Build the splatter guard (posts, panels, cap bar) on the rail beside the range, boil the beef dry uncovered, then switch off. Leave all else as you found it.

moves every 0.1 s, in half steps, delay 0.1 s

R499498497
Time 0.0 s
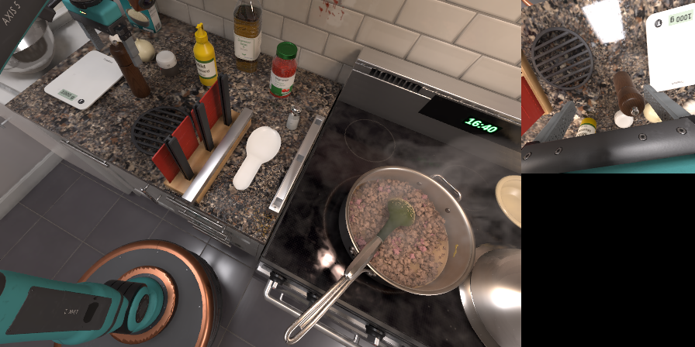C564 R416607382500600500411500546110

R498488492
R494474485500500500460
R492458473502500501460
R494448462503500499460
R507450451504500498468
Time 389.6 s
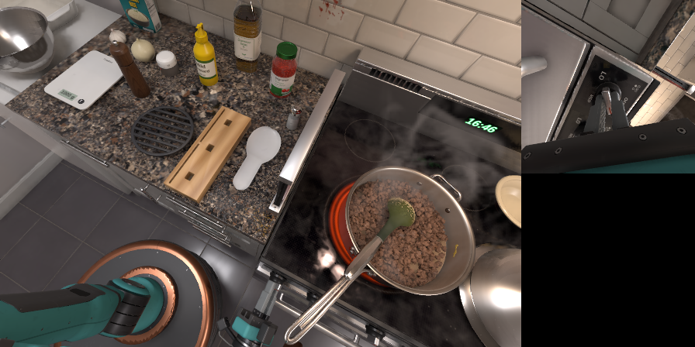C564 R518667251546500589441425530011

hold
hold
hold
hold
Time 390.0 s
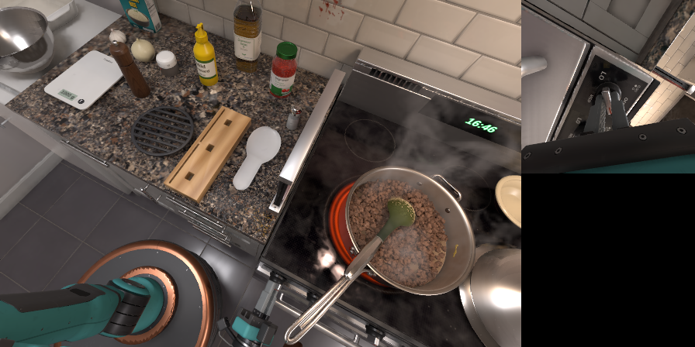C564 R518667251546500589441425530011

hold
hold
hold
hold
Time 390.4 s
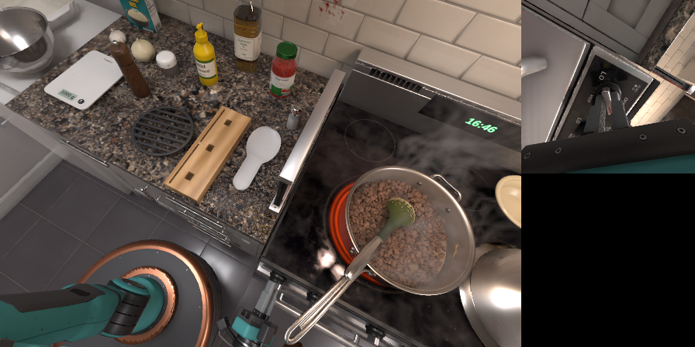C564 R518667251546500589441425530011

hold
hold
hold
hold
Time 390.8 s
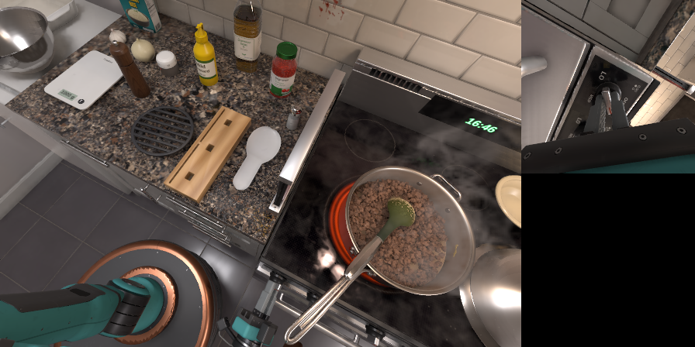C564 R518667251546500589441425530011

hold
hold
hold
hold
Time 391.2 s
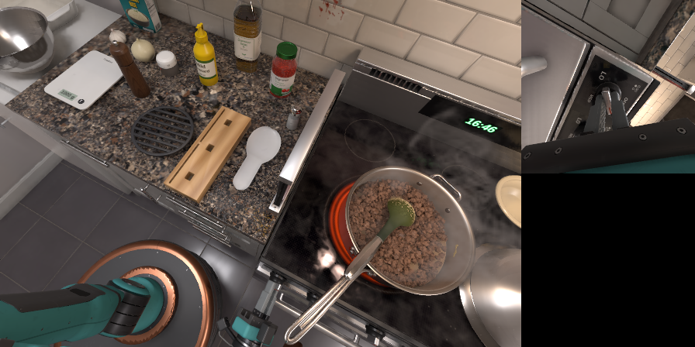C564 R518667251546500589441425530011

hold
hold
hold
hold
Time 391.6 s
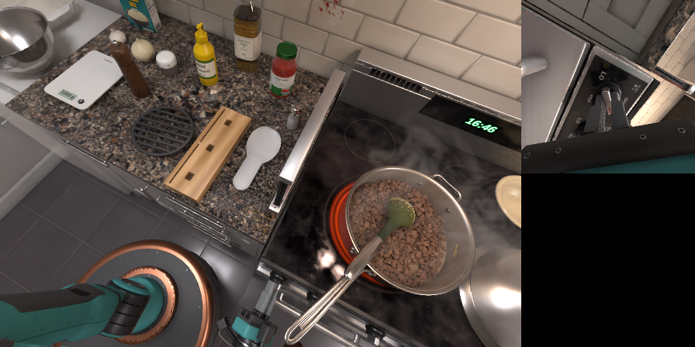C564 R518667251546500589441425530011

hold
hold
hold
hold
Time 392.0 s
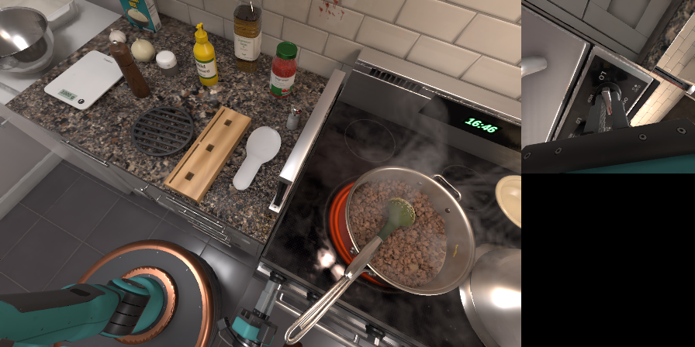C564 R518667251546500589441425530011

hold
hold
hold
hold
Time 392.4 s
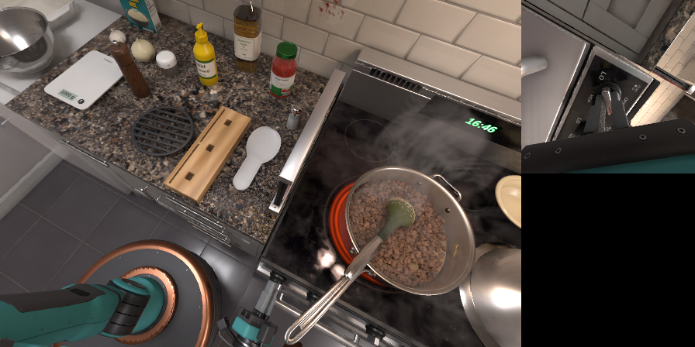C564 R518667251546500589441425530011

hold
hold
hold
hold
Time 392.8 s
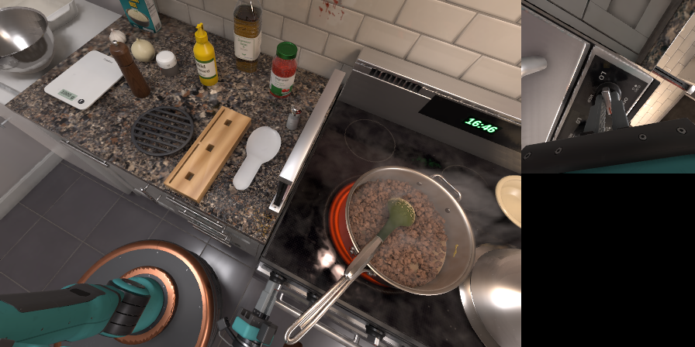C564 R518667251546500589441425530011

hold
hold
hold
hold
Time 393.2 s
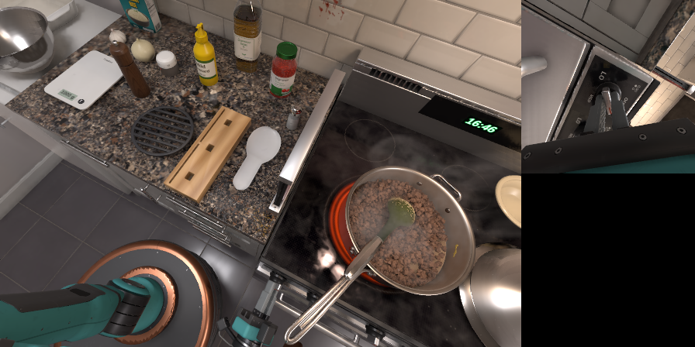C564 R518667251546500589441425530011

hold
hold
hold
hold
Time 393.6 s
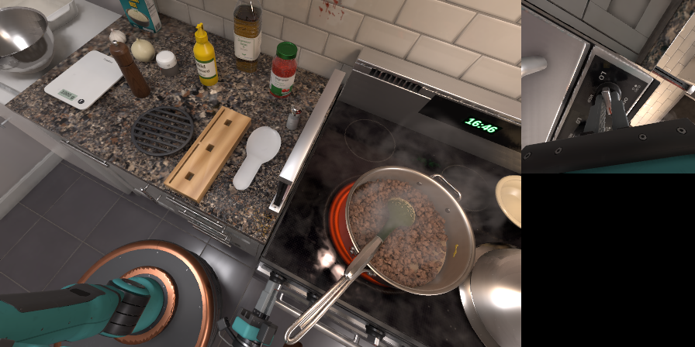C564 R518667251546500589441425530011

hold
hold
hold
hold
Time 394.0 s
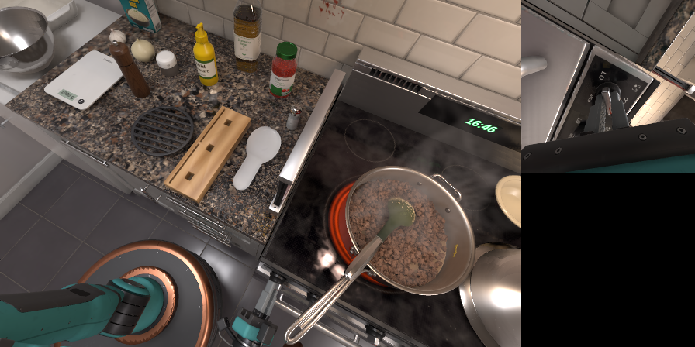C564 R518667251546500589441425530011

hold
hold
hold
hold
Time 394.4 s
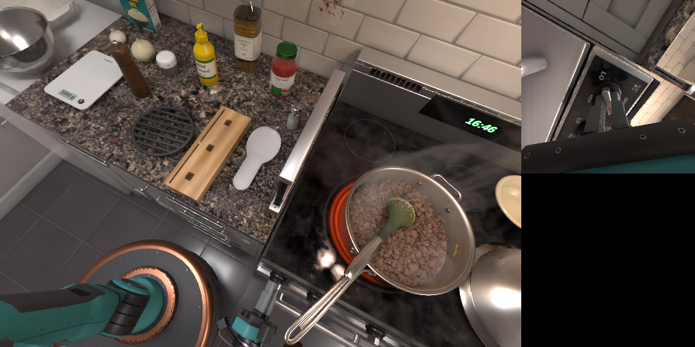C564 R518667251546500589441425530011

hold
hold
hold
hold
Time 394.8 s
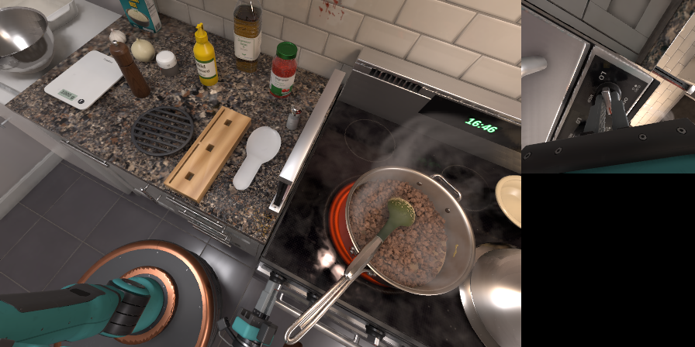C564 R518667251546500589441425530011

hold
hold
hold
hold
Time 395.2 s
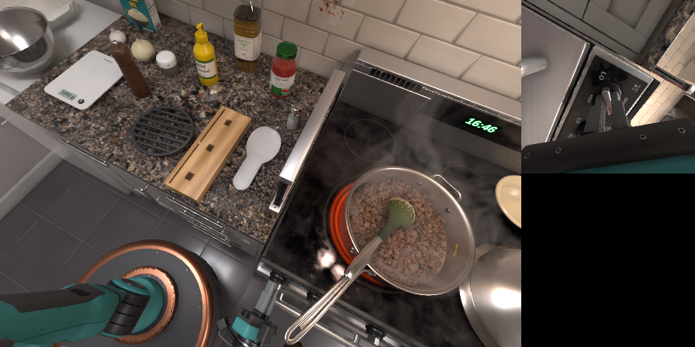C564 R518667251546500589441425530011

hold
hold
hold
hold
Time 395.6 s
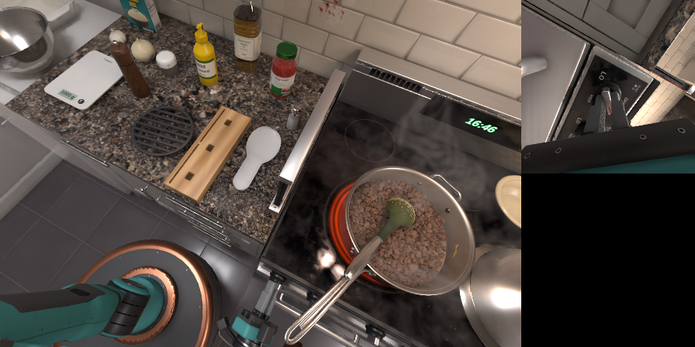C564 R518667251546500589441425530011

hold
hold
hold
hold
